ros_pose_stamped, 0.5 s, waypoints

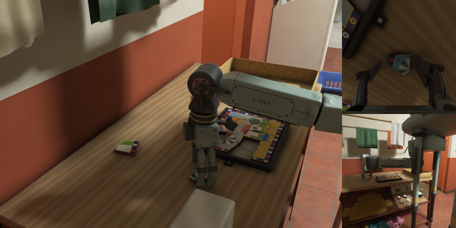R 683 306 25, 0 0 -100, -35 94 0, 88. Base. Camera 647 1018 560, 14 -87 -47, -99 -16 0
pose: {position: {x: 0.6830, y: 0.3061, z: 0.0249}, orientation: {x: -0.177, y: 0.984, z: 0.000, w: 0.002}}
gripper: {position: 0.0876}
base: {forward: 0.0000, left: 0.0000, turn_left: 0.000}

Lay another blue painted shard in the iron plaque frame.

pose: {position: {x: 0.6831, y: 0.3058, z: 0.0250}, orientation: {x: -0.177, y: 0.984, z: 0.000, w: 0.002}}
gripper: {position: 0.0487}
base: {forward: 0.0000, left: 0.0002, turn_left: 0.000}
